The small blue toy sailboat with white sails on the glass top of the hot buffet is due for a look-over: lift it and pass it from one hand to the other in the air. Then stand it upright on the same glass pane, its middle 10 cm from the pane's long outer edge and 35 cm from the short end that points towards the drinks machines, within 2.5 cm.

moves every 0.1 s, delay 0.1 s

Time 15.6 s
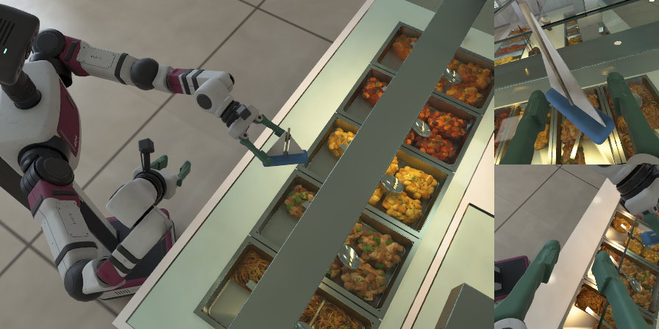C561 R459710367522564573596500471040e416720302 L521725383578533447443500418070e430723445

hold
L500500501500500500460
L500500501500500500460
L500500500500500500460
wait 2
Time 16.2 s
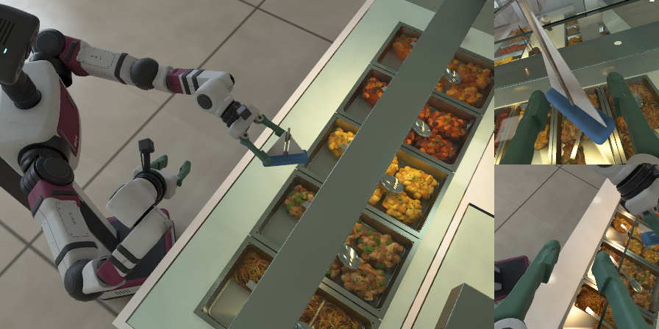C561 R459710367522564573596500471040e416720302 L521725383578533447443500418064e430723445

L499500500500500499460
L499500501500500499460
L500500501500500500460
L500500501500500501462
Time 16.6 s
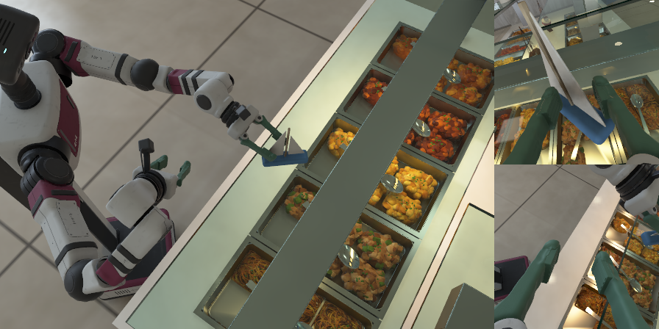C561 R459710367522564573596500471040e416720302 L521725383578532447443500418029e430724446

hold
L500500500
hold
hold
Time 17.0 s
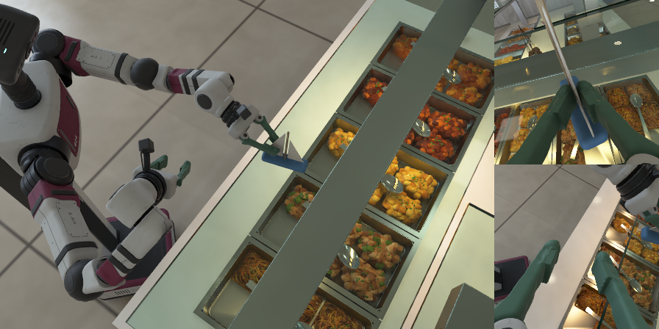C561 R459710367522564573596500471040e416720302 L521725383578533447443500418002e430723446

hold
hold
hold
hold
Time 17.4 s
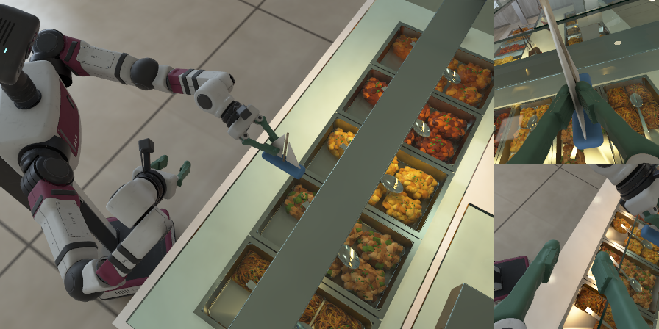C561 R459710367522564573596500471040e416720302 L521725383578533447443500418000e430723446

hold
L496493501500503500500
L492486501500507500500
L488482503500510500500
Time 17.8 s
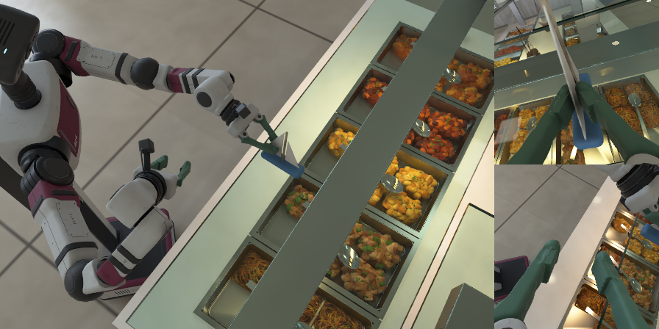C561 R459710366522564573596500471040e416720302 L519722383575533443439500420000e431723447

L485480503500513499500
L481481504499516499500
L478484503499518500500
L476488503500518500500
